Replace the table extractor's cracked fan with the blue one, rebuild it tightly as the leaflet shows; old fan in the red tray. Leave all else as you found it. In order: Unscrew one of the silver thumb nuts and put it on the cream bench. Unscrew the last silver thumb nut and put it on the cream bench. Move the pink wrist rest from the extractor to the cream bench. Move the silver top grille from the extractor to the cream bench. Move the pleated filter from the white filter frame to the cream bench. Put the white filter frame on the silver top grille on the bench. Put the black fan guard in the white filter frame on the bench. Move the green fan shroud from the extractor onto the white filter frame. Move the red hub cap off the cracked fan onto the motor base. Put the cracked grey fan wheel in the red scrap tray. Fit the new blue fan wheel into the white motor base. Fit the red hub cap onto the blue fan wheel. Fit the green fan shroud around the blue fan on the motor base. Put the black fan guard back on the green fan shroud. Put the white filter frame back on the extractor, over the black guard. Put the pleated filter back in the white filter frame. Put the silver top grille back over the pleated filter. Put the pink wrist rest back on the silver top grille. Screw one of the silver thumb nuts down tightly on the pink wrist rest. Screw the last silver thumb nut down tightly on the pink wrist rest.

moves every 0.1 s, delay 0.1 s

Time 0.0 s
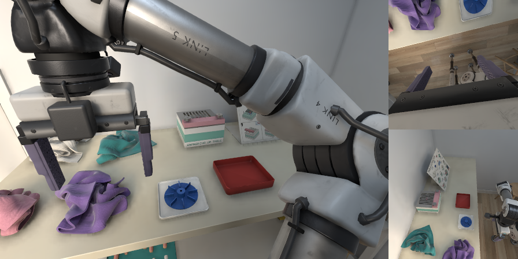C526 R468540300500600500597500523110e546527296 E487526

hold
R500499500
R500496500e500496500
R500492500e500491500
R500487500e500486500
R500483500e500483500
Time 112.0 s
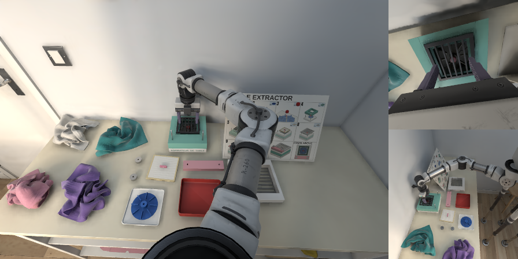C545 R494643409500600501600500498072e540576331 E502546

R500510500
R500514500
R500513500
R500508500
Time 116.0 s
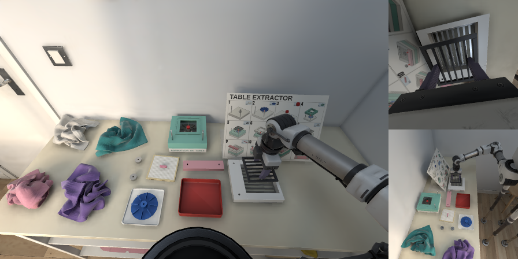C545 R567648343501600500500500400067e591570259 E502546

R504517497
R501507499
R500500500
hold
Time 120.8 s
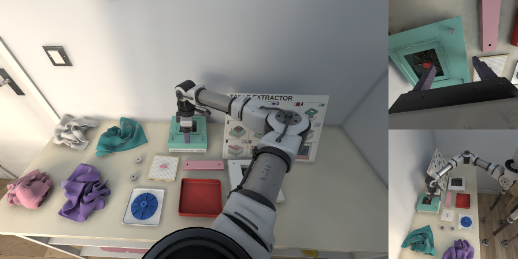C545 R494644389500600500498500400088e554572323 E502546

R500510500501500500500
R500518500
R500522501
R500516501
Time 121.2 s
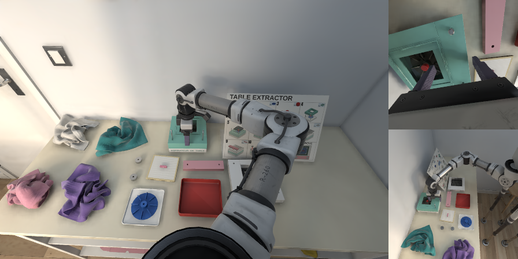C545 R494649389500600501498501400088e554574323 E502546

R500507500
hold
R500500500500500500474
R500500500
hold
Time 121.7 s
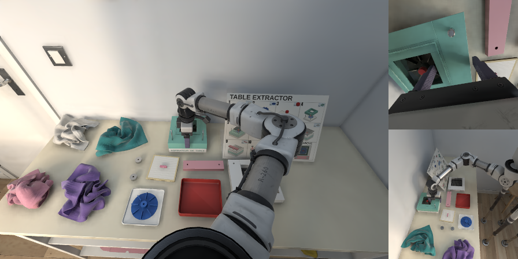C545 R494652390500600501498501400088e553576324 E502546

hold
hold
hold
hold
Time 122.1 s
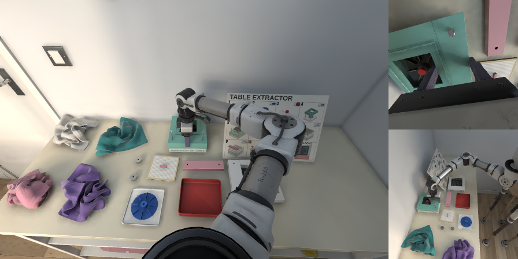C545 R494652389500600501498501400072e553576323 E502546

hold
R500488500
R500476500
R501466501
R501463501
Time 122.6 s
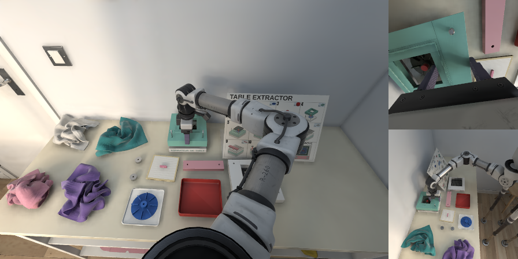C545 R494646389500600501498501400072e554574323 E502546

R500461501
R500461501
R500462501
R501462499501502499500
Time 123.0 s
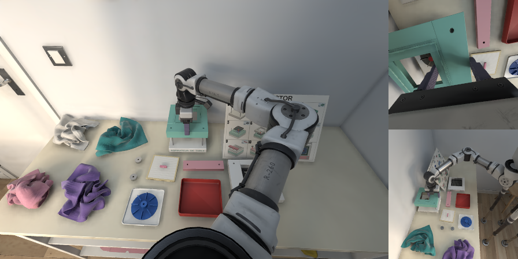C545 R494631389500600500498500400072e554566322 E502546

R502461492501509499500
R503460482500516500500
R506461470500521500500
R508465461500524500500
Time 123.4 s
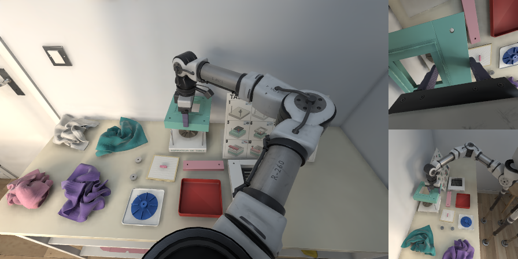C545 R495615384500600501483501401072e556557319 E502546

R513476454500525500500e525481469
R517488450499526500500e529487464
R524502450499528500500
R529511452499529500500
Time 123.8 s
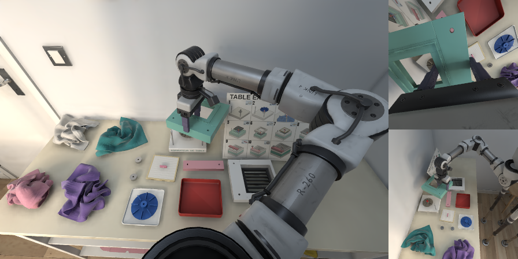C545 R500607366501600501449501414072e566549307 E502546

R534519457500530500500
R538524462500531500500
R542528469500531500500
R545529476499530500500
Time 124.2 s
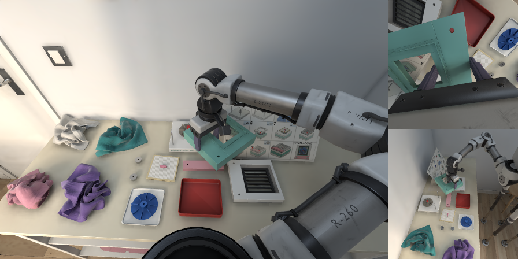C545 R515615349501600501418502443072e578547288 E502546

R547530483500529500500
R548530487500528500500
R548532492500527500500
R546533496500525500500
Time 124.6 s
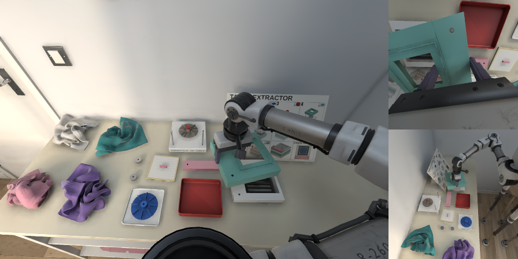C545 R534628342501600501402501481072e585551272 E502546

R537535499500517499500
R527534500500508499500
R513532500
R505528500
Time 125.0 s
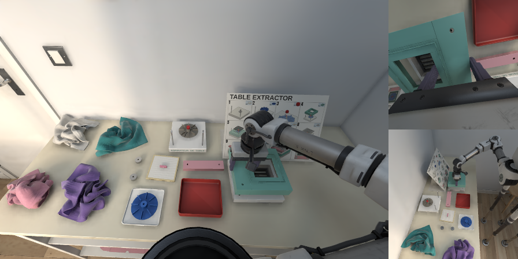C545 R548642341501600500400501502072e588557265 E502546

R500517500
R500506500
hold
hold
R500507501
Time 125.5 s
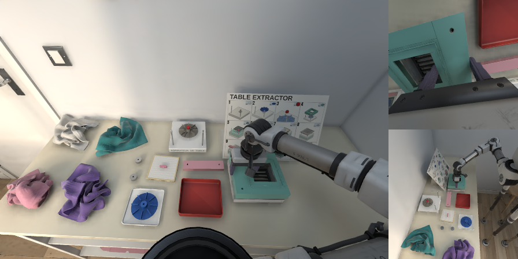C545 R549649341501600500400501501072e589561266 E502546

R500514502501500500512
R499513501
hold
hold
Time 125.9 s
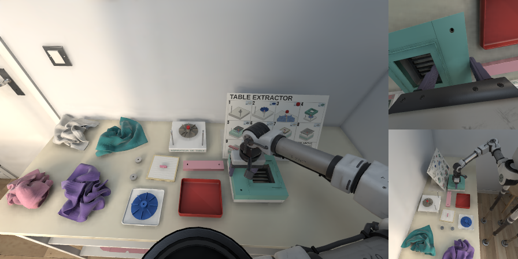C545 R549652342501600501400501501072e589563267 E502546

hold
hold
hold
hold
R501494500
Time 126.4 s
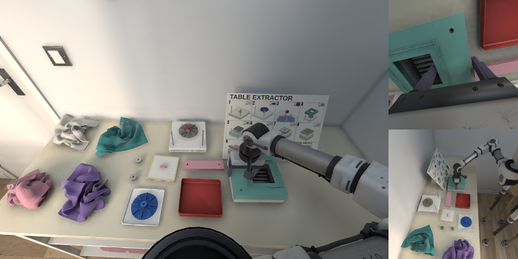C545 R549653342501600501400501501084e589564267 E502546

R501487500
R500480500
R499478501500499500500
R495477507500493500500
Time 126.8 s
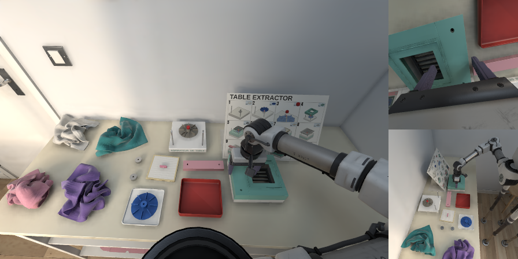C545 R549647342501600501400501501084e589561266 E502546

R489477514499487500500
R480477525499480500500
R474478533500476500460
R469481538500474500460
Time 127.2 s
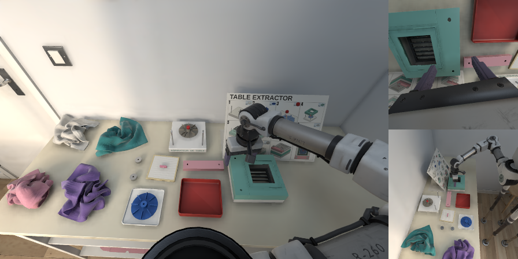C545 R541636351501600501403501476084e586557275 E502546

R468483540500474500460
R467485541500474500500
R467486541500474500461
R467488541500473500500
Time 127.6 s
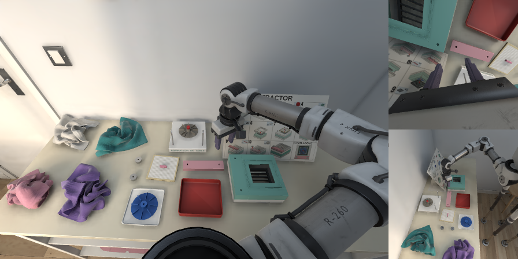C545 R529630365501600500416501446047e580556289 E502546

R467490541501473500500
R466492542501474500500
R466496542500474500500
R466501542500474500500
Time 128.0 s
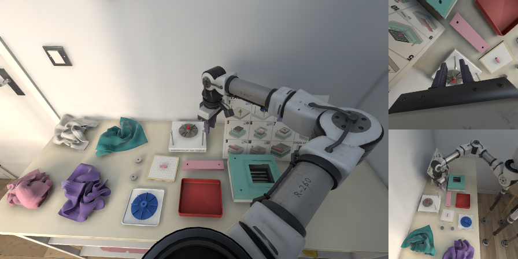C545 R516626383500600501442501419030e569558307 E502546

R467508541501473500500
R469517539501474500500
R472526535501475500500
R475534531501477500500
